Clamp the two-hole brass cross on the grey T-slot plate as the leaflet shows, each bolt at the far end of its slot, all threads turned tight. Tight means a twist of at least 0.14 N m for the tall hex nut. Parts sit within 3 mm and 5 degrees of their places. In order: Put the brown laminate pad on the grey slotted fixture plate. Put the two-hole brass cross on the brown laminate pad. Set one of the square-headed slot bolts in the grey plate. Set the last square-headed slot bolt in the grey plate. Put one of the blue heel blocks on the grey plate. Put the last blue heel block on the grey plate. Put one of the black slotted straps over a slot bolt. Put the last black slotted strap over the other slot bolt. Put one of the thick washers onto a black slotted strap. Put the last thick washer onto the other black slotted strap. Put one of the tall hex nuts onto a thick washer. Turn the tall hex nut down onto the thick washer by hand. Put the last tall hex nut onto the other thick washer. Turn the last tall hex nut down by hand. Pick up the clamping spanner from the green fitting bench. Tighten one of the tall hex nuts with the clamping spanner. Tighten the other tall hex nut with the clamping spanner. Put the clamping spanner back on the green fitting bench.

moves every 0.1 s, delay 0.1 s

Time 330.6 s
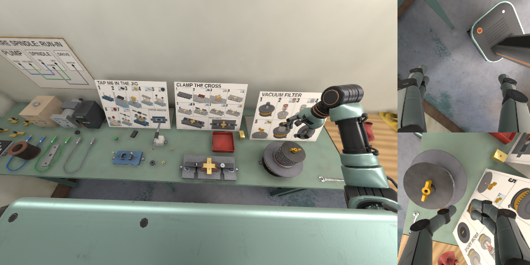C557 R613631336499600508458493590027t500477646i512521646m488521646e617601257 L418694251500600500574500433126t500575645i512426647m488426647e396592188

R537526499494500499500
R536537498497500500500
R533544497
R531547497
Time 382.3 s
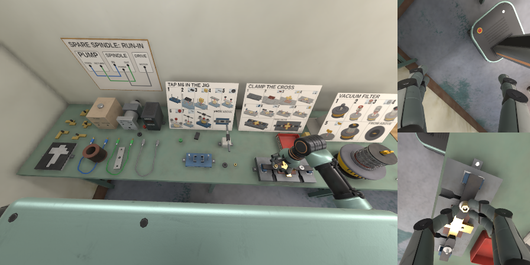C557 R602667306500600500457500590016t500483645i512516646m488516647e614607228 L418694251500600500574500433126t500575645i512426647m488426647e396592189

R501499501500447500500
R500500501500446500500
R500500501500447500500
R500499501500446500500
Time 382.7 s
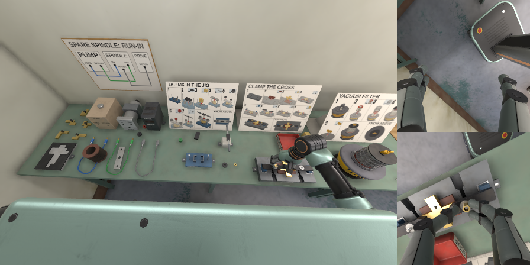C557 R602667306500600500405500531016t500483645i512516646m488516647e614607228 L418694251500600500574500433126t500575645i512426647m488426647e396592189

R499499501500446500500
R499500501500447500500
R499500501500447500500
R499499501500447500500
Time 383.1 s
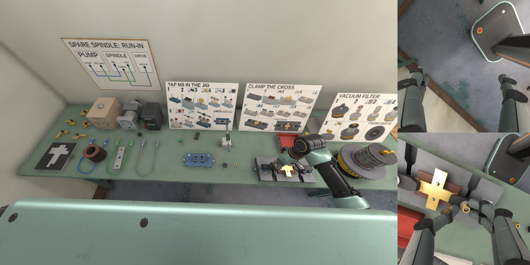C557 R602667307500600499413500451016t500483645i512516646m488516647e614608229 L418694251500600500574500433126t500575645i512426647m488426647e396592189

R499499500500453500500
R499499500501465500500
R499500500500478500500
R499500500500491500500
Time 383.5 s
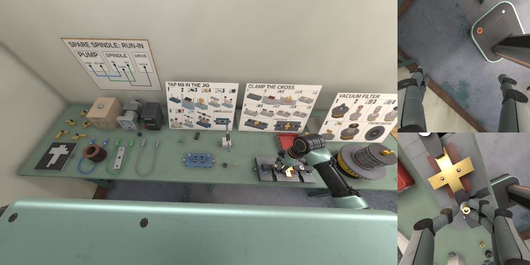C557 R602667307500600500463500407016t500483645i512516646m488516647e613608229 L418694251500600500574500433126t500575645i512426647m488426647e396592188

hold
R500499499500500500500
hold
Rt500504500i500496500m500495500
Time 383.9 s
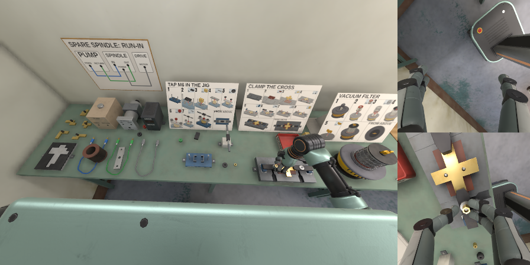C557 R601667307500600500470500404016t500483645i512516646m488516647e613608229 L418694251500600500574500433126t500575645i512426647m488426647e396592189

hold
R500499500t500504501i500496501m500495500
Rt500504500i500496500m500494499
Rt500505500i500495500m500494500
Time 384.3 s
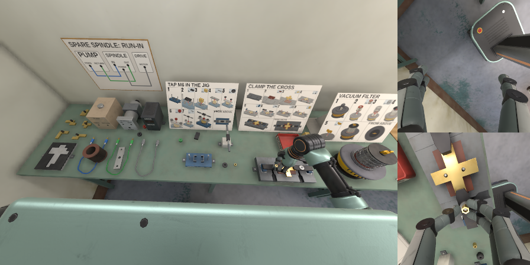C557 R601667307500600500470500405009t500487645i512513647m488512647e613608229 L418694251500600500574500433126t500575645i512426647m488426647e396592189

Rt500505500i500494500m500500499
Rt500499500i500495500m500501500
Rt500502499i500499499m500497499
Rt500505497i500497498m500493498
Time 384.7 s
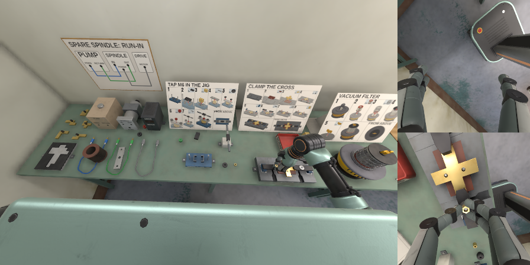C557 R602667307500600500470500405004t500489646i512509648m488511647e613608229 L418694251500600500574500433126t500575645i512426647m488426647e396592189

Rt500510496i500495497m500491497
Ri500494497
Rt500507497i500495498
R500499500500505500500
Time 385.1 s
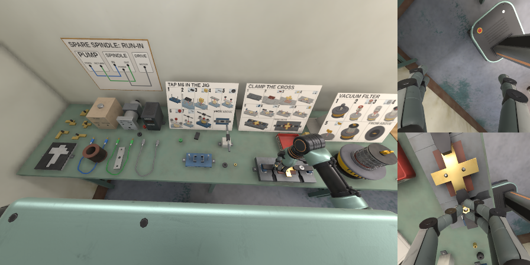C557 R601667307500600500470500405001t500491645i512508646m488510647e613608229 L418694251500600500574500433126t500575645i512426647m488426647e396592189

R500499499500515500500
R500499499500528500500
R501499499500542500500
R501500499500551500500
